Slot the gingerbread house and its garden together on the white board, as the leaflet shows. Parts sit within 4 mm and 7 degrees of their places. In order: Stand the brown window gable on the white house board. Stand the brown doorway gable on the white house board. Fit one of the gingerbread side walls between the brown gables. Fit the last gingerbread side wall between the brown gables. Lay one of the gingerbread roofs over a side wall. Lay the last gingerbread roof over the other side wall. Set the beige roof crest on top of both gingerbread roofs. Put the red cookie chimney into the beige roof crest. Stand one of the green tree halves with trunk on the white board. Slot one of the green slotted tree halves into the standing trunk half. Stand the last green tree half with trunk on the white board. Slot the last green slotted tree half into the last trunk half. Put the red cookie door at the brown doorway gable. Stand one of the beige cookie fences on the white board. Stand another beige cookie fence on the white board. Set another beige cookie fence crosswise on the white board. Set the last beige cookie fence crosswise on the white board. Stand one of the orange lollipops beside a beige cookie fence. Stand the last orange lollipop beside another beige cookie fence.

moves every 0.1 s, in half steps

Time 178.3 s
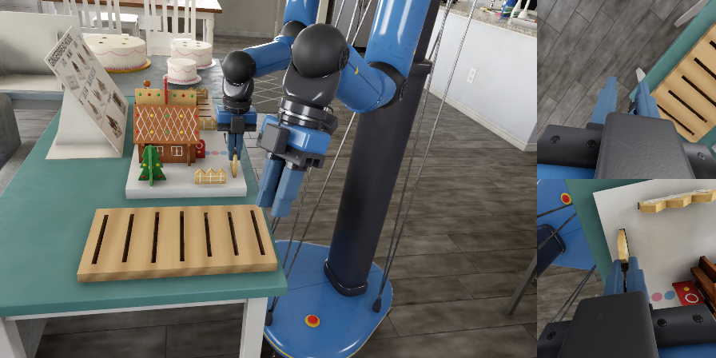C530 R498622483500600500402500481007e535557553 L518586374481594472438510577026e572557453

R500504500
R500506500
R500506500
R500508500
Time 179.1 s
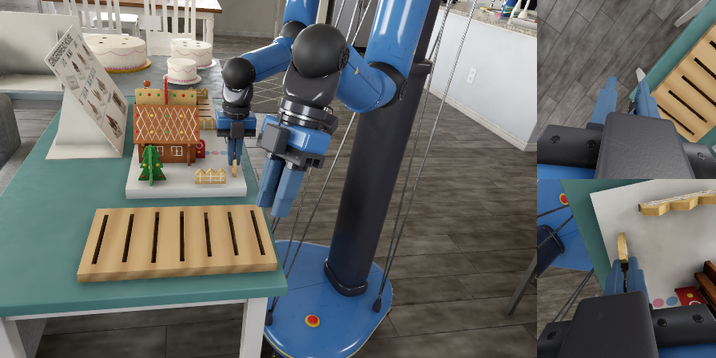C530 R498626483500600500402500481007e535557553 L518586374481594472438510577026e572557453

hold
R500502500
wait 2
R500500500500500500519
hold
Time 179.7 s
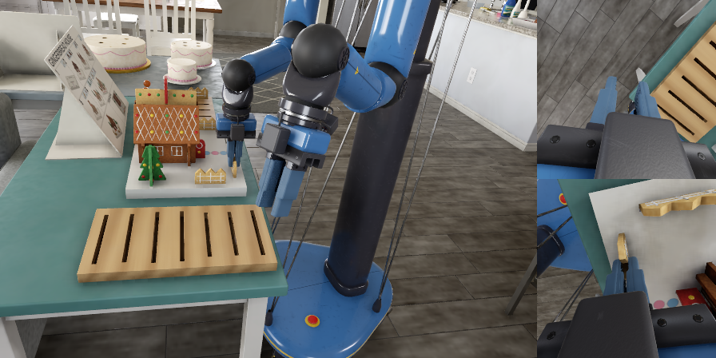C530 R498627483500600500402500481007e535557553 L518586374481594472438510577026e572557453

hold
hold
hold
hold
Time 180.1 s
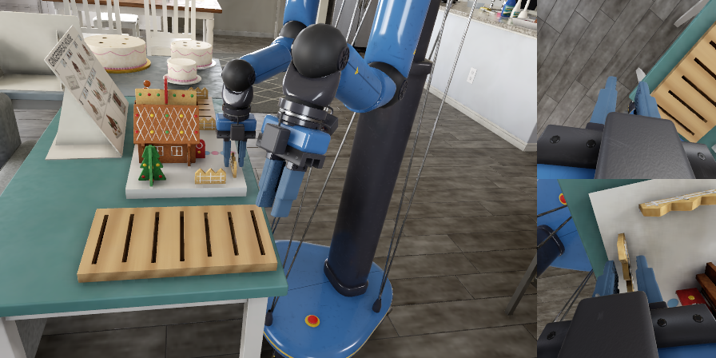C530 R498627483500600500402500481026e535557553 L518586374481594472438510577026e572557453

R499494503
R497470514500506500500
R495446532500512500500
R490438557501518497500
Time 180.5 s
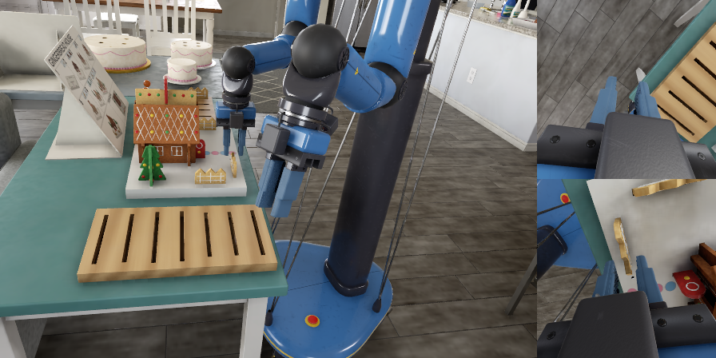C530 R497619487500600500401500487026e536558556 L518586374481594472438510577026e572557453

R482440580501522497500
R475452596502526499500
R471468602502530499500
R468480605502534499500
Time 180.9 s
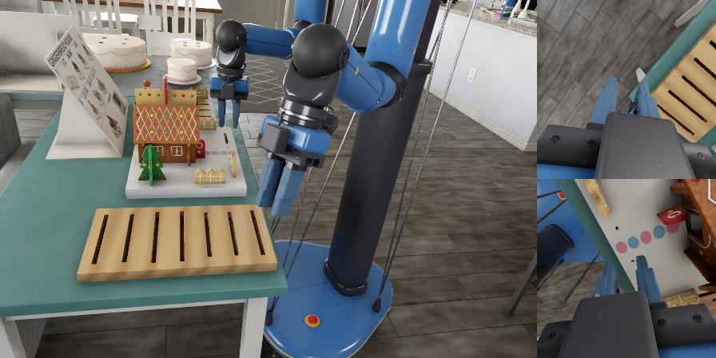C530 R491610508502600499400502509026e543557566 L518586374481594472438510577026e572557453

R464488606503536501500
R464494606503536501500
R464498606503538501500
R464502606504538500500
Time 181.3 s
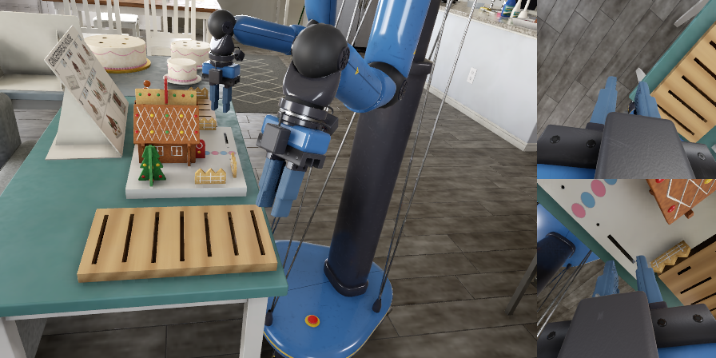C530 R484608529502600499406502533026e553556568 L518586374481594472438510577026e572557453

R464504606504538500500
R462504607503540501500
R462504607503540501500
R462506607504538500500
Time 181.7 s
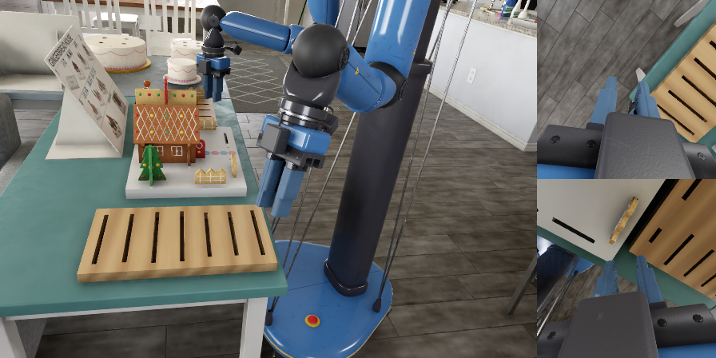C530 R476609552502600500419501559026e554556562 L518586374481594472438510577026e572557453

R464508606504538500500
R465508608503538501500
R465508608503538501500
R465508608503538501500
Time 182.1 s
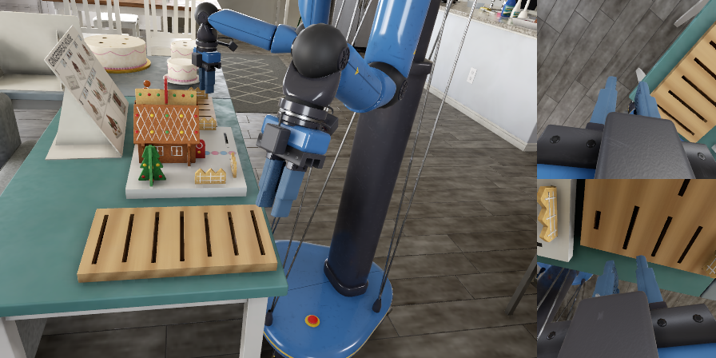C530 R467611578501600500443501582026e545557558 L518586374481594472438510577026e572557453

R467508607503538501500
R467510607503536501500
R467512607501534502500
R466516606501530502500
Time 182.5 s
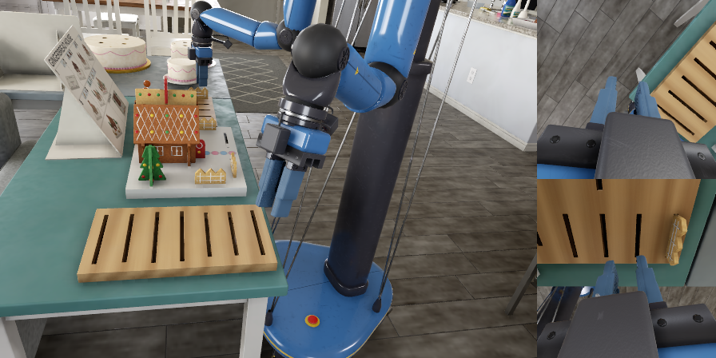C530 R460614601500600500466500594026e532557563 L518586374481594472438510577026e572557453

R468518600503528501500
R476520580502522499500
R483520556500516500500
R492514529501510502500
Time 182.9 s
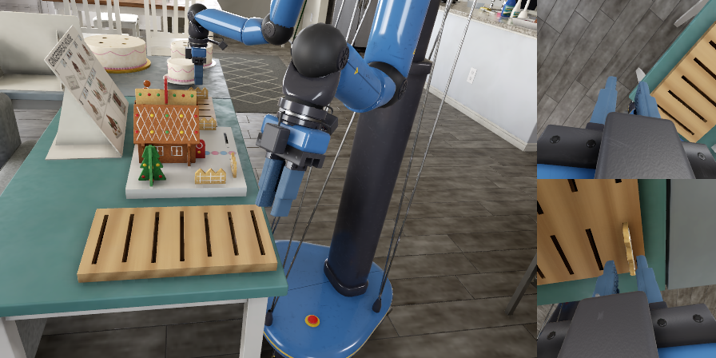C530 R455618617500600499481501598026e521555571 L517586374481594472438510577026e572557453

R497508510
hold
hold
hold
hold
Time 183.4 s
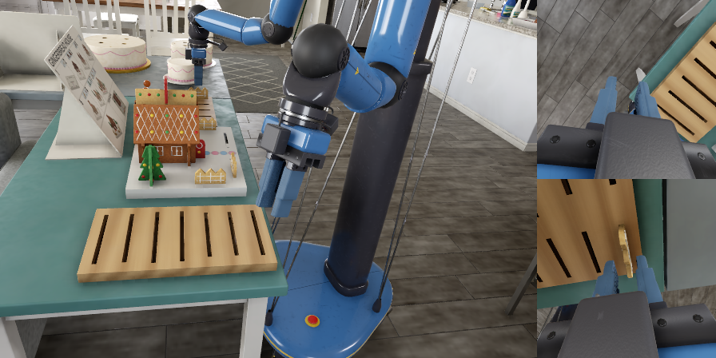C530 R455619617500600500481500598026e521555572 L518586374481594472438510577026e572557453

R500516500
R500530500
R500534500
R500530500
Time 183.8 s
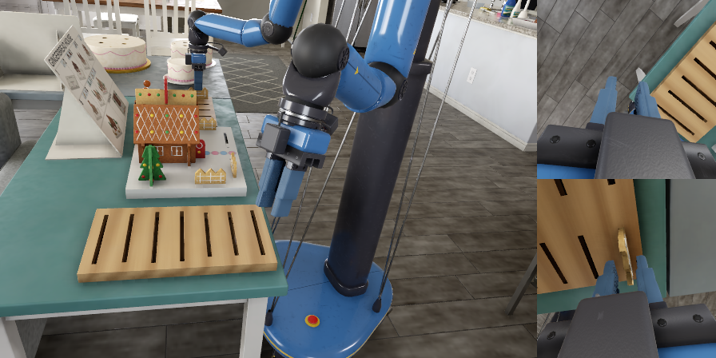C530 R455624617500600500481500598026e520555572 L518586374481594472438510577026e572557453

R500522500
R500512500
hold
hold
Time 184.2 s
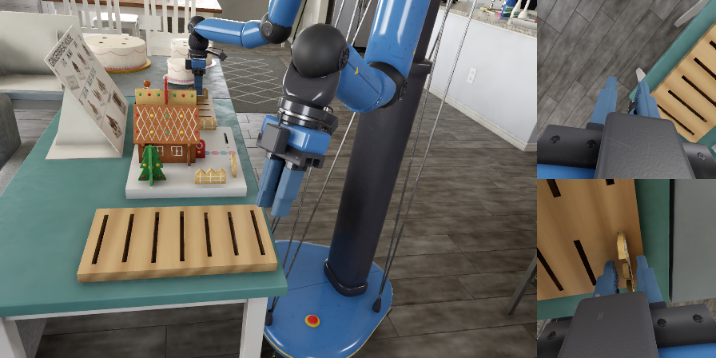C530 R455627617500600500481500598026e520555572 L518586374481594472438510577026e572557453

R500500500500500500482
hold
hold
hold
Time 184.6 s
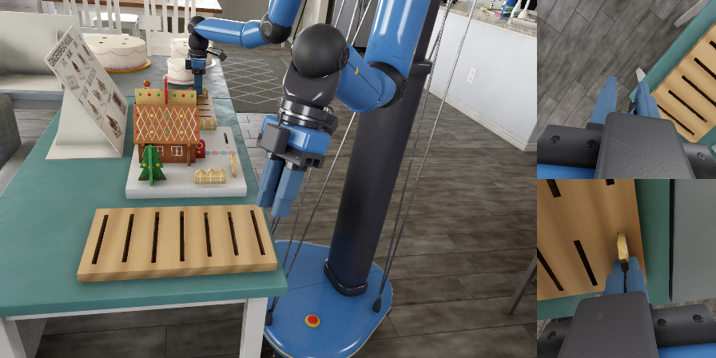C530 R455627617500600500481500598007e520555572 L518586374481594472438510577026e572557453

hold
hold
R500486500
R500472500
R502458499
